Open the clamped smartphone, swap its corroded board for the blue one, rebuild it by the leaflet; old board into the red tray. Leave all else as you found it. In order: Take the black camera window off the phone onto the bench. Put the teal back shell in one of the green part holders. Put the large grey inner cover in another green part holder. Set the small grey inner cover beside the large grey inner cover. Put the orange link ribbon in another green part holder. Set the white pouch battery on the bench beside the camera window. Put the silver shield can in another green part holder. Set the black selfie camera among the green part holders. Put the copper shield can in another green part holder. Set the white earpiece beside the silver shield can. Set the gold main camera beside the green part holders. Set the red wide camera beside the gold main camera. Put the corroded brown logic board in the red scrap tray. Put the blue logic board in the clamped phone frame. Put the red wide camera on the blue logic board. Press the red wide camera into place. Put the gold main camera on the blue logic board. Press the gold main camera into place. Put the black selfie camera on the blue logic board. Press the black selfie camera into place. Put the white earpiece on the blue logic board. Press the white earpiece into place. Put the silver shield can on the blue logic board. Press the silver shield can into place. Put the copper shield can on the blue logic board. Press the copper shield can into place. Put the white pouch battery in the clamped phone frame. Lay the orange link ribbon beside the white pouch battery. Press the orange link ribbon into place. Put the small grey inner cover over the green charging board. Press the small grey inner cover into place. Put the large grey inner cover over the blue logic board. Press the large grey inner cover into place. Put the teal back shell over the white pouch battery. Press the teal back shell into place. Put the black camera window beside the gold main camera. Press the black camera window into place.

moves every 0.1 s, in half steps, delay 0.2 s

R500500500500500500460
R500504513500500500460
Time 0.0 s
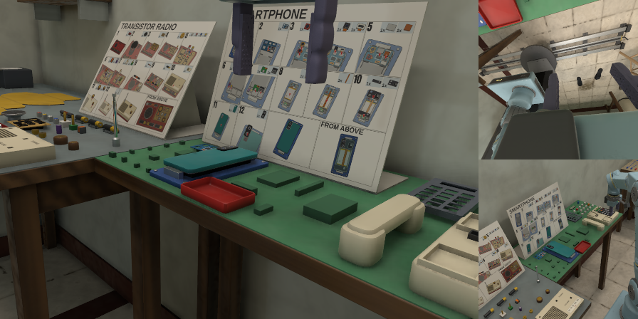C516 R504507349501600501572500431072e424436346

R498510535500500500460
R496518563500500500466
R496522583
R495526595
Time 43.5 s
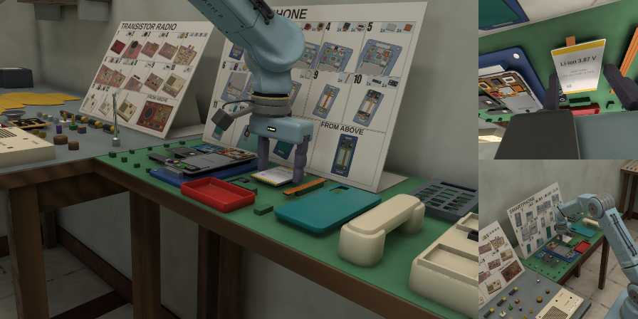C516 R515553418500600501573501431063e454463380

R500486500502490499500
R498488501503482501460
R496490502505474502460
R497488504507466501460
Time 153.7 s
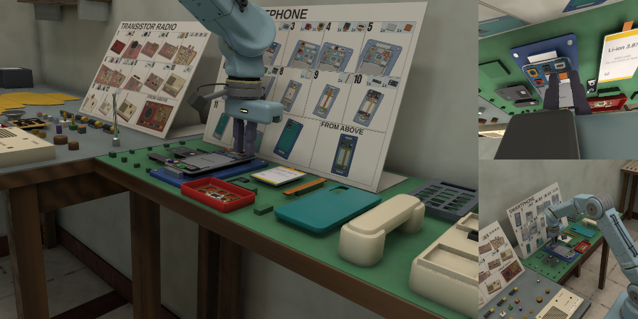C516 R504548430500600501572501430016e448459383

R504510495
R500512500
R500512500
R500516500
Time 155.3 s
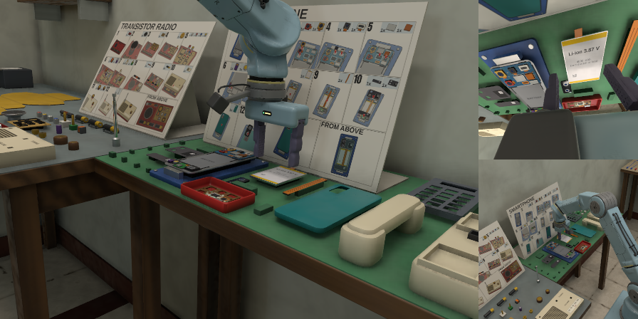C516 R514549419500600501572501431063e453461378

hold
hold
hold
R498504501
R498510501
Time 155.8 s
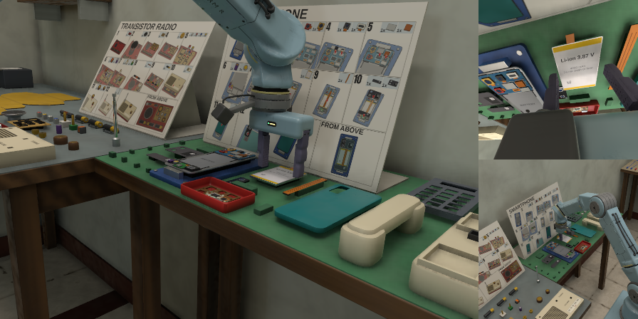C516 R515551418500600501572501431063e454462378

R498512501
R500508500
R502504499
hold
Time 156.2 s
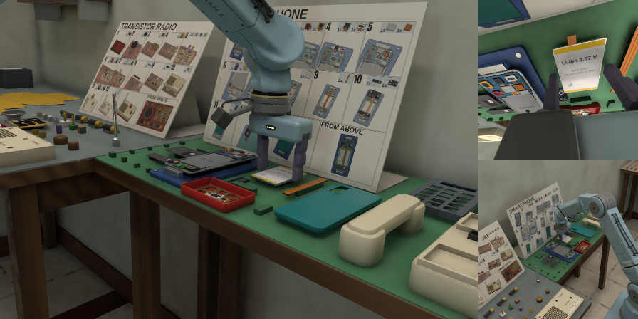C516 R514553419500600501572501431063e454463378

R501500497
R502500499500500500496
hold
R500500500
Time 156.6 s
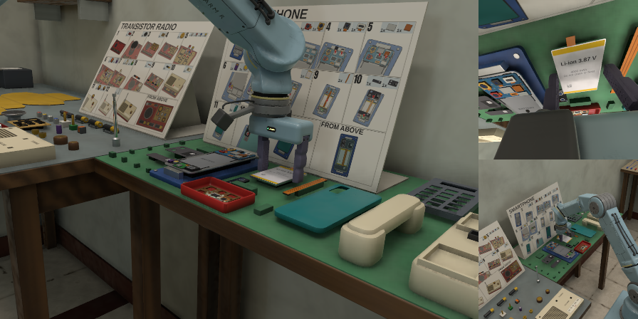C516 R515553418500600501572501431061e455463378

hold
R500500500500500500494
hold
hold
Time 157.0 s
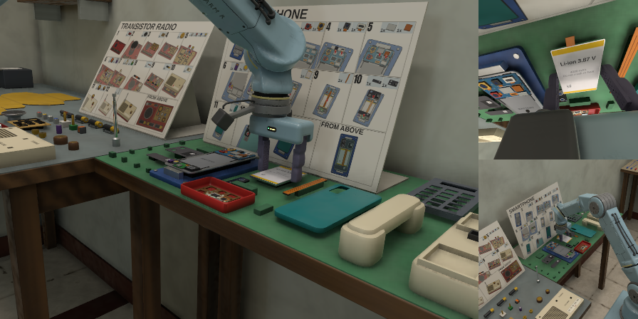C516 R515553418500600501572501431058e455463378

hold
hold
R498500501500500500490
hold
R500500500
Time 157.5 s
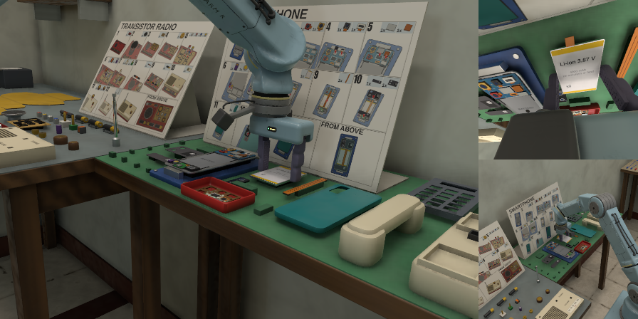C516 R515553418500600501572501431057e455463378

hold
hold
R500494500
R498484501
R492472502
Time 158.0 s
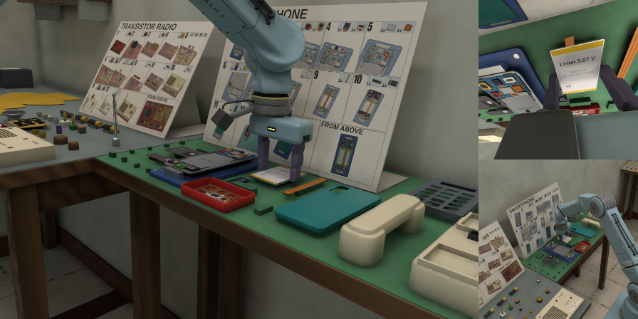C516 R515553418500600501572501431057e455463378

R479466506
R453468513
R429476519
R415484523
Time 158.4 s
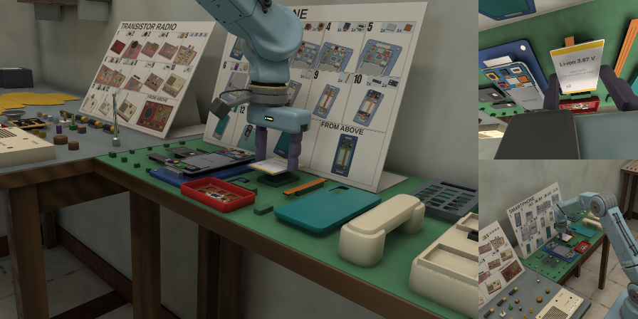C516 R511547419500600501572501431057e449458378

R414492524
R422498522
R435504518
R456510511
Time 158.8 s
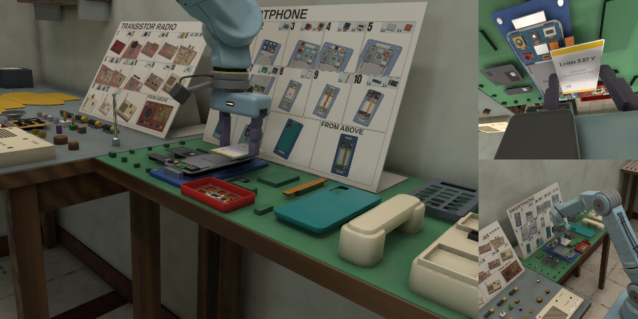C516 R493544424500600501572501431057e439450379

R474516507
R490518503
R496516502
R498512501
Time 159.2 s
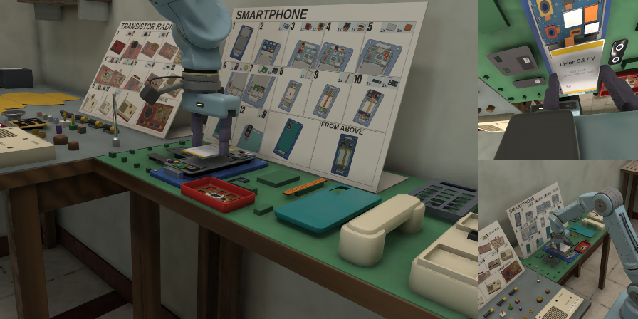C516 R485547426500600501572501431057e436449380

R500508500
hold
hold
hold
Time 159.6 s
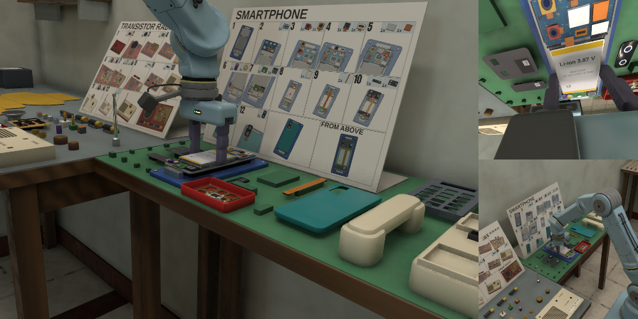C516 R484549426500600501572501431057e437450380

R500502500
R500504500
R500504500
hold
hold
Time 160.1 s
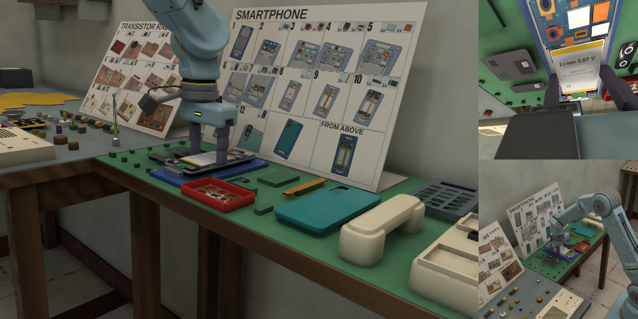C516 R485550426500600501572501431057e437450380

R500500500500500500510
hold
hold
hold
hold
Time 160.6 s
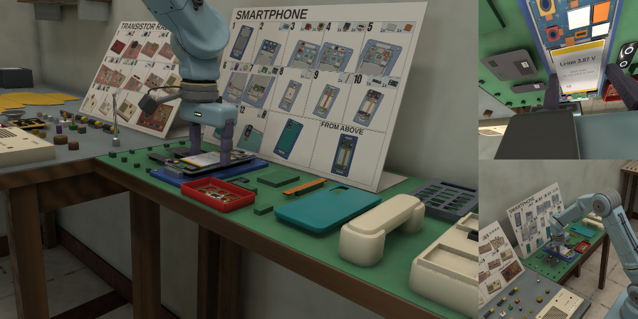C516 R485550426500600501572501431067e437450380

hold
hold
R500500500500500500496
hold
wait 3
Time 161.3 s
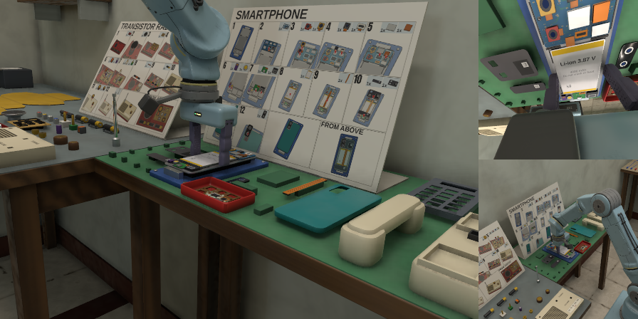C516 R485550426500600501572501431063e437450380

R498500501
R498498501
R498492501
R503486501
R516482496
R535482489500500500460
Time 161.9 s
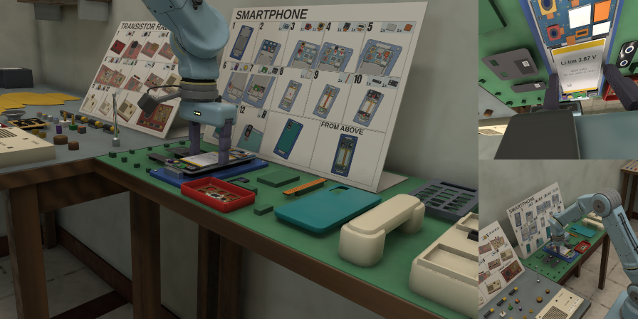C516 R484549426500600501572501431063e436449380

R560490481500500500460
R580496477500500500460
R590498474500500500463
R593500470e556538487
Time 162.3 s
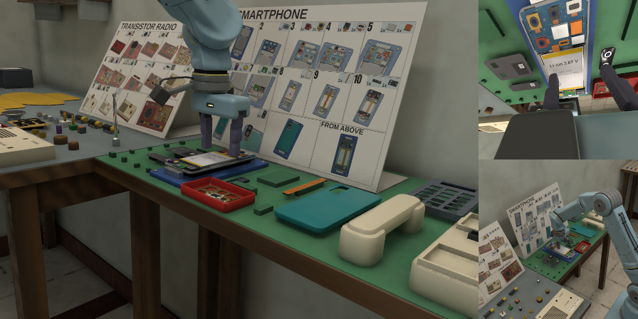C516 R494546424500600501572501431047e442452379

R593502470500502500500
R595502471
R594500472
R591502471
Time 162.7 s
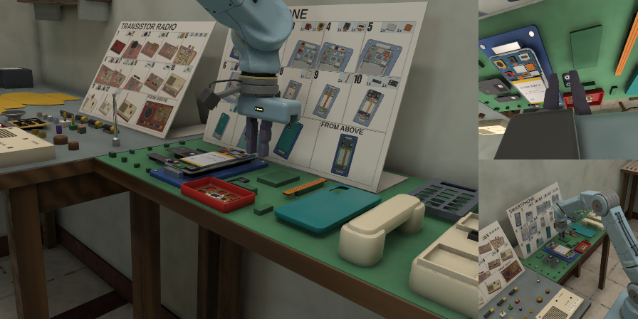C516 R514546418500600501572501430016e454461376

R579510475
R564520481
R541526488
R520526494
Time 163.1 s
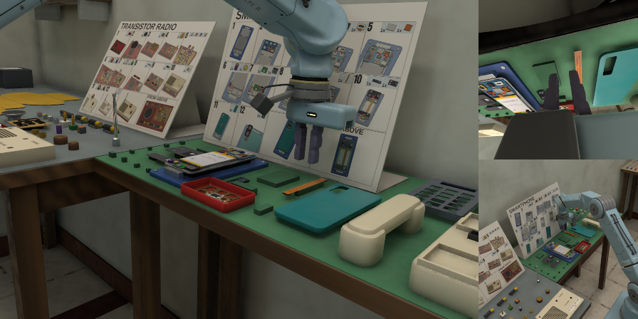C516 R533547412500600501572501430016e464473376

R506516499
hold
R500500500
hold
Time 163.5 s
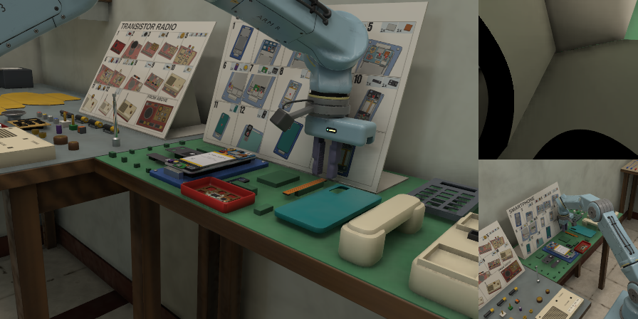C516 R537551411500600501572501430016e467477376

hold
R500506500
R500510500
R500510500
R500506500
R502504499
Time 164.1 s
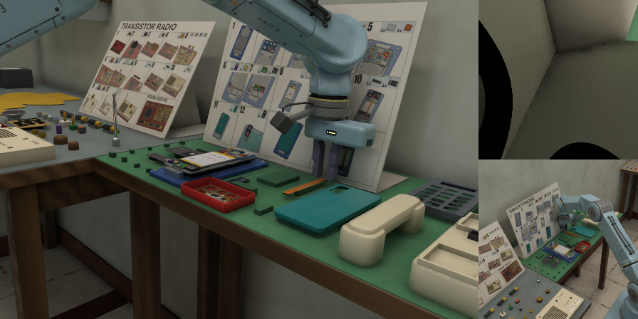C516 R537553411500600501572501430016e467477376

hold
hold
R500500500500500500496
hold
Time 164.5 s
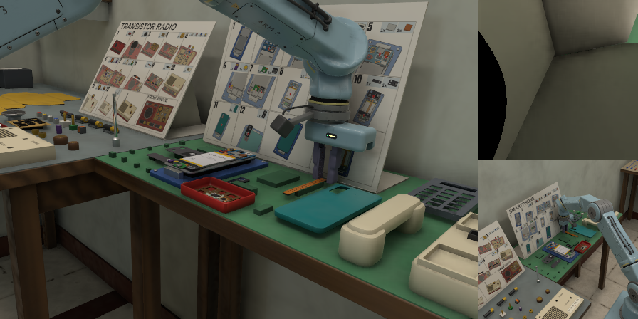C516 R537553411500600501572501430016e467477376

R500500500500500500496
hold
R500500500500500500497
hold
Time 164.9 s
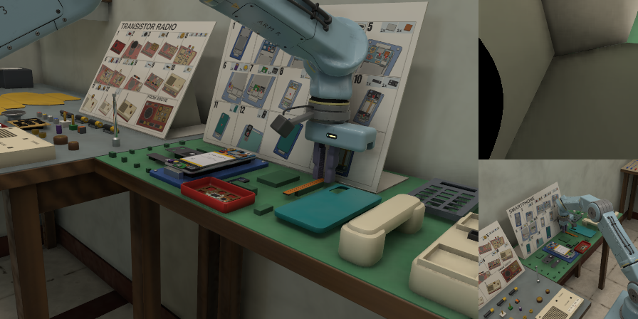C516 R537553411500600501572501430011e467477376

R498500501500500500497
hold
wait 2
R498492501
R498484501
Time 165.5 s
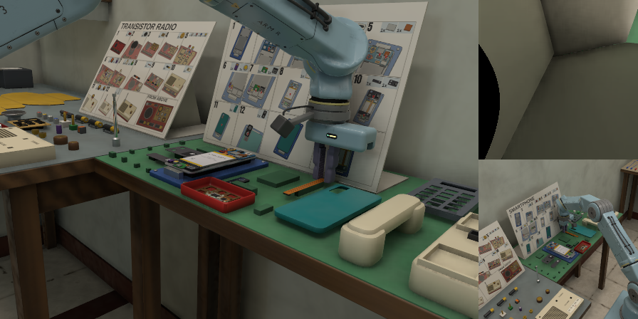C516 R537553411500600501572500430010e467477376

R489472505
R479466511
R456466523
R432476535
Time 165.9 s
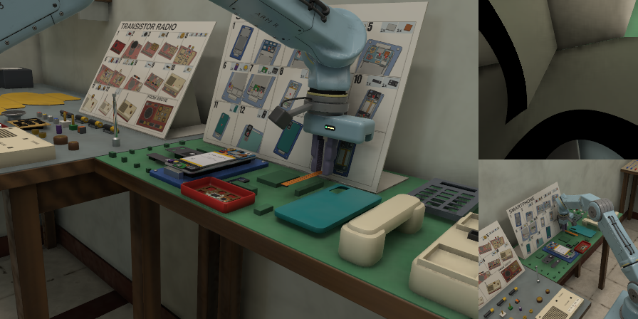C516 R535548412500600501572501430010e465474376

R416484543
R412490543500498500500
R414494542
R414494542
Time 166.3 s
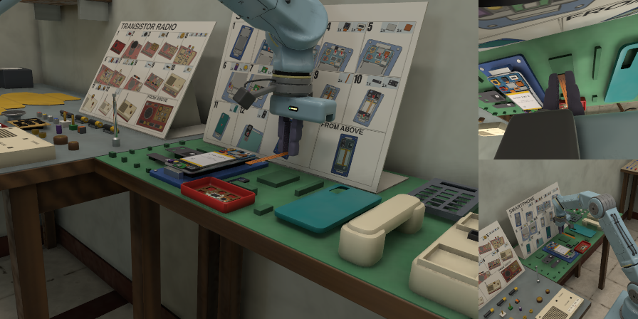C516 R518544420500600501572500431010e454463379

R425498538
R436502533
R457512522
R473516514
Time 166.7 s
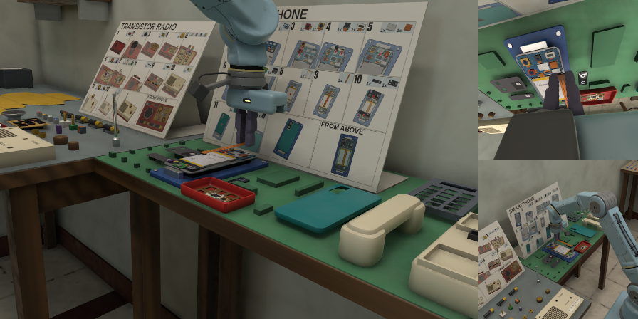C516 R502544428500600501572500431010e445456381

R489520505
R496518502501498502500
R500512500
hold
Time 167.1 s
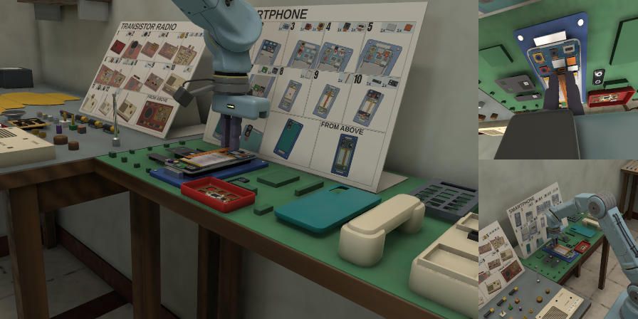C516 R498548430500600501573501431010e444456383

R500502500
hold
hold
hold
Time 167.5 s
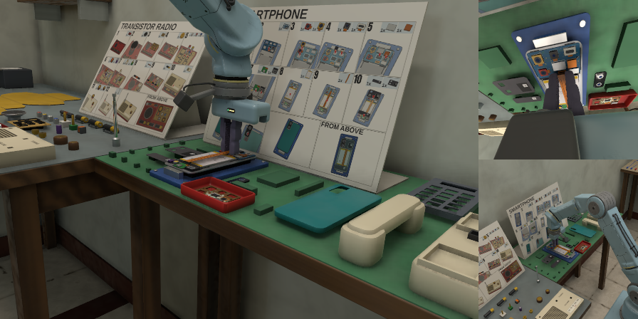C516 R498549430499600501573501432010e445456383

R500502500499500498500
R500504500
R500502500497500499500
hold
hold
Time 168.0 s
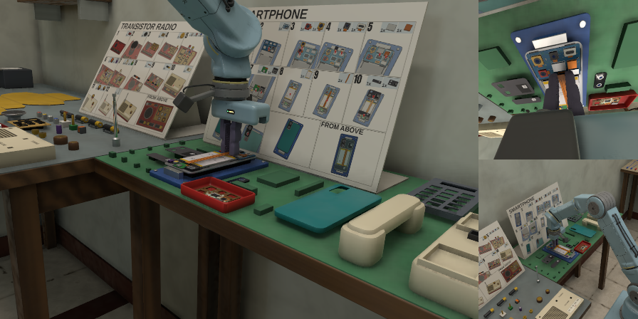C516 R498549430500600500573500432010e444457383

hold
R500502500500500500504
hold
R500500500
hold
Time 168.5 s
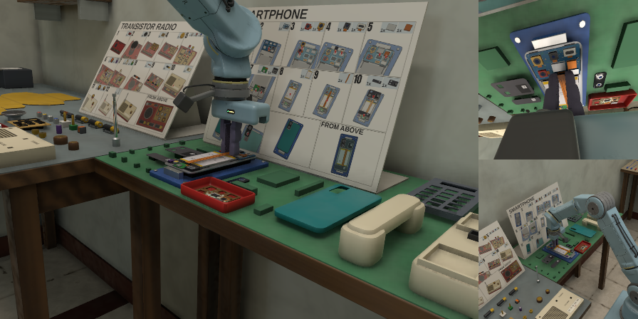C516 R498549430500600500573500432013e444457384

hold
hold
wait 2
R500500500500500500497
hold
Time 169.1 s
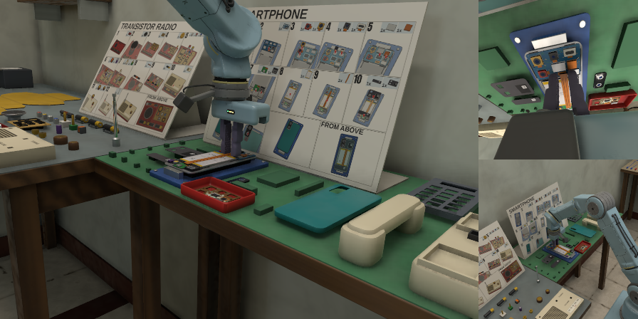C516 R498549430500600500573500432014e444457384

hold
hold
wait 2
R500500500503500501503
R500500500503500501503
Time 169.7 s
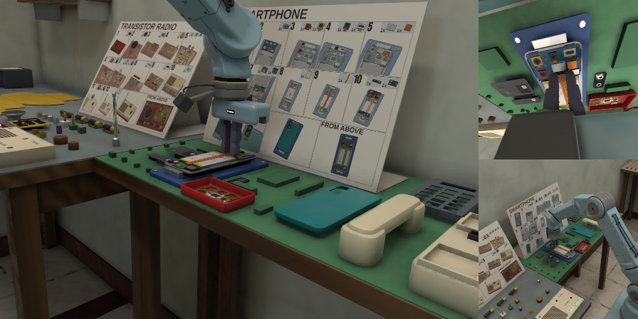C516 R498549430500600500573500432011e444457384

R500500500500500500496
hold
hold
R500500500500500500497
